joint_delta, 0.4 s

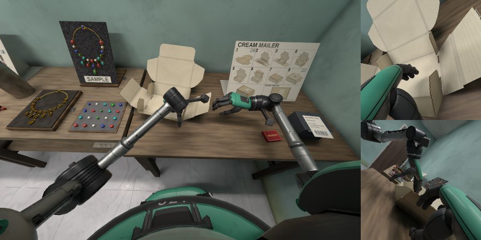R joints 15 35 2 80 113 -82 -90, 472 -242 78, 20 64 -74, 16 72 67, 45, tips 15 17 124, 24 76 125, 6 77 125, -10 40 66, -21 39 59. L joints 38 7 -53 100 0 -92 56, 483 -42 63, -2 -1 -100, -100 -5 2, 96, tips 15 20 119, 21 -113 120, 4 -114 121, -12 -114 117, -28 -112 97. Torso joints 262. Base. Head -7 49. Camera 122 -9 525, 57 -8 -82, -12 -99 1

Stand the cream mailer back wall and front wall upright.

R501499499499499501499487t501511498i499495499m500495499r500500499l500500499 L538545533527589521414500t500488505i500511505m500512503r500513504l500515509 E500500
